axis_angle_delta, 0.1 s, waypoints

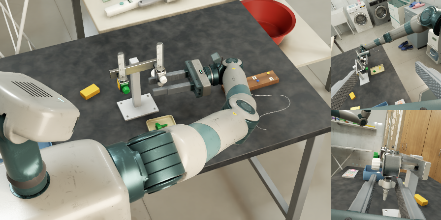R 583 -471 142, 18 98 0, 98 -18 0, 42. L 467 60 584, -21 -83 -52, -95 31 -11, 128. Camera -565 27 1329, 63 -29 -72, -43 -90 -1

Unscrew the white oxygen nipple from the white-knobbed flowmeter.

right position: 0.1 0.1 0.0; rotation: -0.25 0.65 -0.72 0.5
left position: 0.1 0.0 0.0; rotation: -0.98 -0.11 -0.15 0.1
